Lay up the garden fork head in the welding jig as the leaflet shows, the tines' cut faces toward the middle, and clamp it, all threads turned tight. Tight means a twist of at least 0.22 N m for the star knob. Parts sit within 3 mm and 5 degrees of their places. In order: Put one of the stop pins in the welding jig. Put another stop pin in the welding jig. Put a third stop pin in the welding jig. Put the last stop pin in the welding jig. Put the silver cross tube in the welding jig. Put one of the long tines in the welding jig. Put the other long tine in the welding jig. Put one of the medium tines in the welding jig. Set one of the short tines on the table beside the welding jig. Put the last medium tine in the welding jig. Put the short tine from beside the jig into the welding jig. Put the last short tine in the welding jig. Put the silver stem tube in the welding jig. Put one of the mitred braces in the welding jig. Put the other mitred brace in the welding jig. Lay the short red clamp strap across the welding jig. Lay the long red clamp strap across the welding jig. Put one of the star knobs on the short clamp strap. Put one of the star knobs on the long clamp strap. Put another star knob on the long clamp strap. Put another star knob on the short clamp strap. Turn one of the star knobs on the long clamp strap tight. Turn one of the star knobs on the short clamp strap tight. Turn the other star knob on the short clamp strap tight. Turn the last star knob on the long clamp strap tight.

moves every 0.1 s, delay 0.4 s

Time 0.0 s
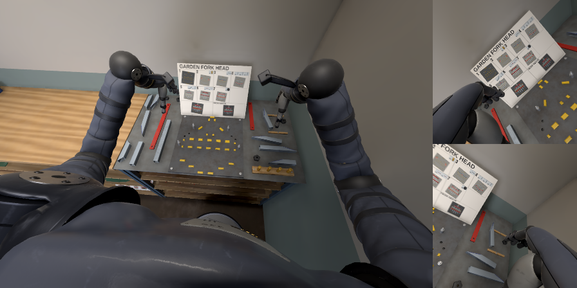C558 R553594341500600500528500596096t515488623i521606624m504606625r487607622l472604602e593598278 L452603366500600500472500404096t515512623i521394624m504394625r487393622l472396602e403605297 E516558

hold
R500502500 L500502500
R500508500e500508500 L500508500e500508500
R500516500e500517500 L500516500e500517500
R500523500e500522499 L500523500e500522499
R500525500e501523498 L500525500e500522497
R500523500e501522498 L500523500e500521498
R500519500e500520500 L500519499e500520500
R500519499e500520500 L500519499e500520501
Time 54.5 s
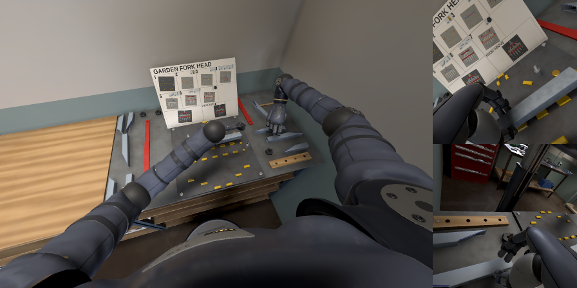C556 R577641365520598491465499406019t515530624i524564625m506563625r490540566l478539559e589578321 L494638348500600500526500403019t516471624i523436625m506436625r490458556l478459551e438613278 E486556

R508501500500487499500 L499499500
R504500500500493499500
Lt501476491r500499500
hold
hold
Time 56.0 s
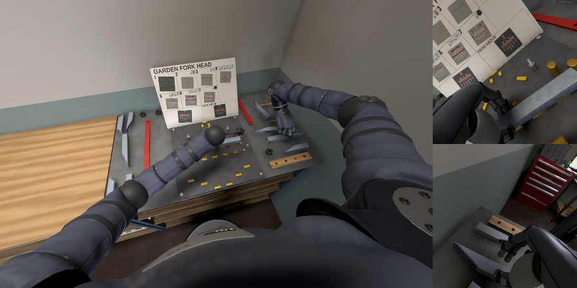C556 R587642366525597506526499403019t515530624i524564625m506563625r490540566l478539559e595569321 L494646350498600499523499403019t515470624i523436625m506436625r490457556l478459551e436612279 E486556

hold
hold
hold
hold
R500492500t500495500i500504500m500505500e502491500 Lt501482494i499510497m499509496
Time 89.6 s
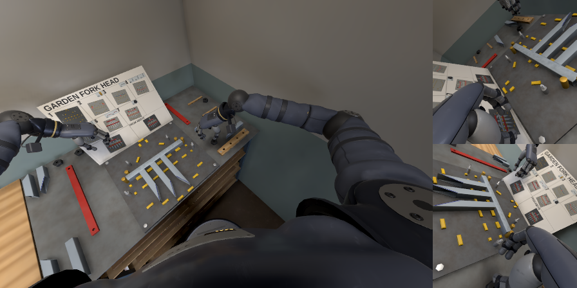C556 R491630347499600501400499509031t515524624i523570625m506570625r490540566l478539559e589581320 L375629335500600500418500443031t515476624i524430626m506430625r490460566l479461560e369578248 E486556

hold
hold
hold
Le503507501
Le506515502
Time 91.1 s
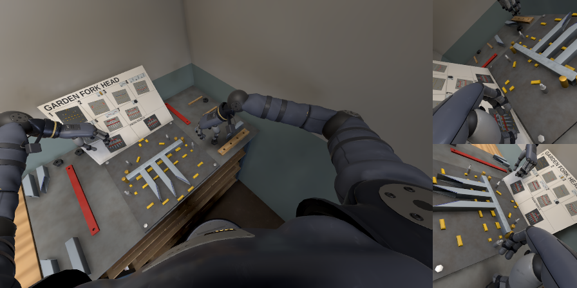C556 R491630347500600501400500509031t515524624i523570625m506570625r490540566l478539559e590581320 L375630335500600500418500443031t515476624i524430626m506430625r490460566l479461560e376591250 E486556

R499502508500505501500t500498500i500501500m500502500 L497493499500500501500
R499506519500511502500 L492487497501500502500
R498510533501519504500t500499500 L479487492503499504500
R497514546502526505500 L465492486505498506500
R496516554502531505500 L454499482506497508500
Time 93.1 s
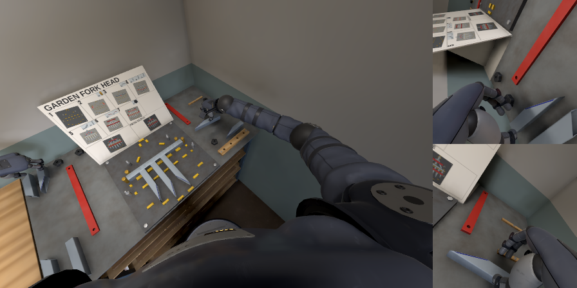C556 R487643392490598514445483581034t515522624i523571625m506572625r490540566l478539559e572594320 L307641311457587523431485429031t515476624i524430626m506430625r490460566l479461560e371587238 E486556

hold
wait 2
R500500500
hold
hold
L500505500500499500500
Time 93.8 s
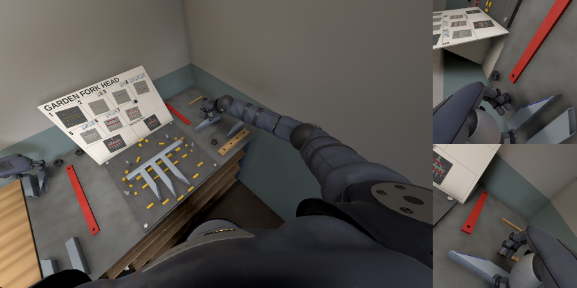C556 R487643392490598514445483581034t515522624i523571625m506572625r490540566l478539559e572594320 L307642311456587523431484429031t515476624i524430626m506430625r490460566l479461560e371588239 E486556

L500512501
L499517501
L499518501
L500516501
R500500500 L500512500
L500506500
hold
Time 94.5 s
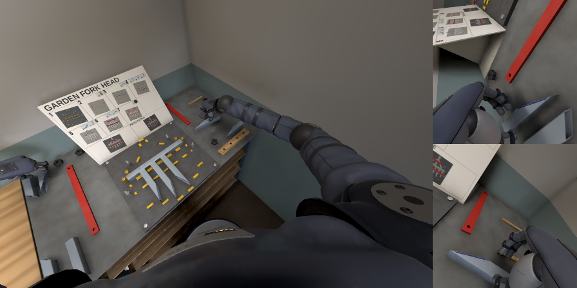C556 R487643392490598514445483581034t515522624i523571625m506572625r490540566l478539559e572594320 L306647311456587523432485429031t515476624i524430626m506430625r490460566l479461560e372588242 E486556

L500501499500499500500
L500501500
hold
Lt500496500i500505500m500505500
Lt500495500
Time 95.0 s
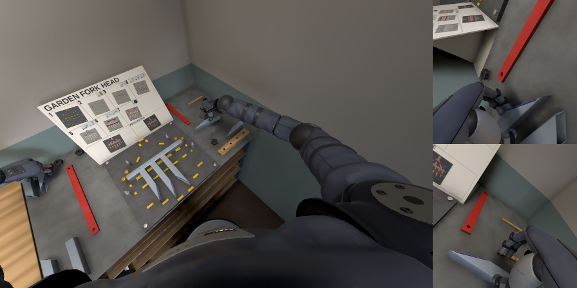C556 R487643392490598514445483581034t515522624i523571625m506572625r490540566l478539559e571594320 L306652311456587523432485429031t515476624i524431626m506430625r490460566l479461560e373588245 E486556

Lt500495500i500506500m500505500
Lt500498500i500506500m500506500
Lt501493498i499504499m500504498l500500499
Lt502483495i499507497m500507496r500500497l500500498
L500499499t502482495m500505497l501500497
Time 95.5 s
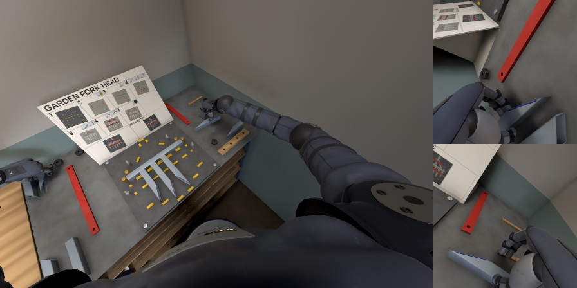C556 R487643392490598514445483581034t515522624i523571625m506572625r490540566l478539559e571594320 L306652311456587523432485428024t515473624i524434626m506434626r490460566l479461560e373588245 E486556

L501491500r500500497
L503483500t501484496i499508498m499507498r500500497l501499497
L514481498t501485496m499508497r500500497
L525483496t501484496i498509498m499509497r500500497l500500498
L535486495500499500500t501481494i498511497m500510496r500500497l500500498
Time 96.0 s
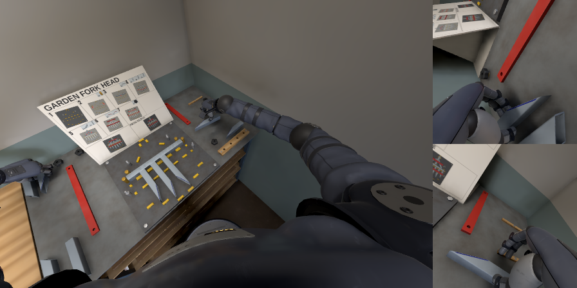C556 R487643392490598514445483581034t515522624i523571625m506572625r490540566l478539559e572594320 L307652311456587522432485428021t515472624i524436625m507436625r490460563l479461557e373588244 E486556

L547490494t502479493i498512496m500511495l500500498
L558495493t502478493r500499498l500499498
L562497493501499500500
L563499493r499499499l500499499
L564500493500499499500
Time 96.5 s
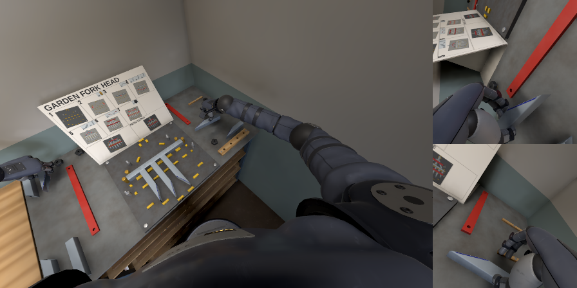C556 R487643392490598514445483581034t515522624i523571625m506572625r490540566l478539559e572594320 L319644310455587522433484427020t515471624i523436626m506436625r491460559l479460554e373593228 E486556

L563501493500499499500m499510496r499499499l500499499e514510477
L558501493e515512482
L550500494500499500500
L534502496r500498499
L519504498
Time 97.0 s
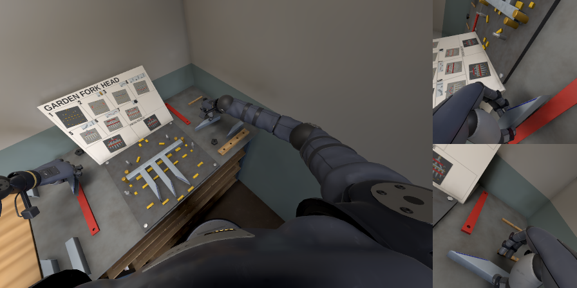C556 R487643392490598514445483581034t515522624i523571625m506572625r490540566l478539559e571594320 L350643306455587521435484426020t515471624i523436625m506436625r490459557l479459552e378597205 E486556

L508503499
L502502499500500499500
L500500500
hold
R500501500
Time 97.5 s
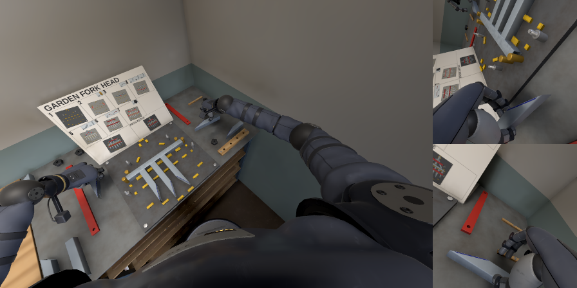C556 R487643392490598514445483581034t515522624i523571625m506572625r490540566l478539559e571594320 L373644303454587521436484425020t515471624i523436625m506436625r490457556l478459551e384602199 E486556

R500506500 L500500501499502498500
R500512499 L499499502499503497500
R500517499e498503499 L498499502499503496500
R500518499500499500500 L499501502499503496500
R500515500 L500509501t501478492
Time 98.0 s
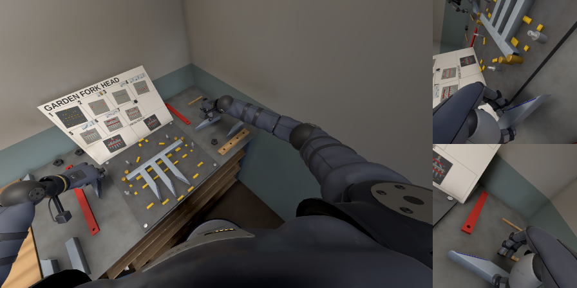C556 R487644392490598514445483581034t515522624i523571625m506572625r490540566l478539559e571594320 L373644303455587521435485425020t515471624i523436625m506436625r490457556l478459551e384602199 E486556

R500512500 L500515500
L500515499
R500501499 L500511500
L500509500
L501506500
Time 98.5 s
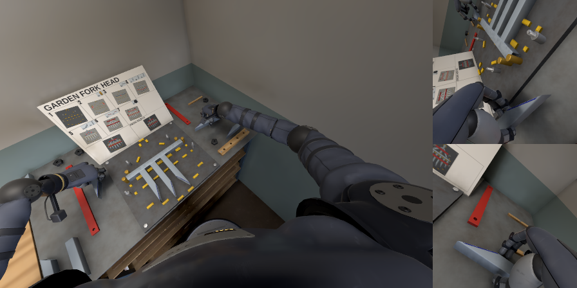C556 R487652392490598514444483581034t515522624i523571625m506572625r490540566l478539559e570596319 L373647304461590521431487429020t515471624i523436625m506436625r490457556l478459551e383601200 E486556

hold
hold
Ri500499500m500499500 Lt501480494
Rt500505500i500495500m500495500 L500500500t500490498i500505499m500505499
Lt500501500i500499500m500499500
